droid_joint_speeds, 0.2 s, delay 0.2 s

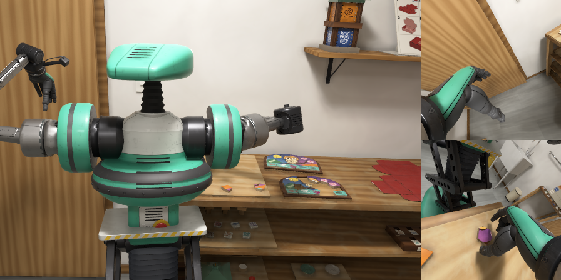R joints 105 63 -112 114 125 -65 -85, 367 -161 46, -1 1 -100, -51 86 2, 48, tips 15 4 124, 15 90 126, 7 44 74, -10 40 66, -22 39 60. L joints 90 88 -46 115 87 -88 27, 447 374 329, 1 0 -100, -100 0 -1, 96, tips 15 12 123, 21 -106 124, 4 -106 125, -13 -107 122, -28 -104 102. Torso joints 215. Base. Camera -942 15 681, 93 -17 -33, -16 -99 5

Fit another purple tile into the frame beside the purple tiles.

[0.00, 0.00, 0.00, 0.00, 0.00, 0.00, 0.00, 0.49, 0.000, 0.000, 0.000, 0.000, 0.000, 0.000, 0.000, 0.000, 0.000, 0.000, 0.000, 0.000, 0.000, 0.000, 0.000, 0.00, 0.00, 0.00, 0.00, 0.00, 0.00, 0.00, 0.00, 0.000, 0.000, 0.000, 0.000, 0.000, 0.000, 0.000, 0.000, 0.000, 0.000, 0.000, 0.000, 0.000, 0.000, 0.000, 0.000, 0.000, 0.000, 0.00]
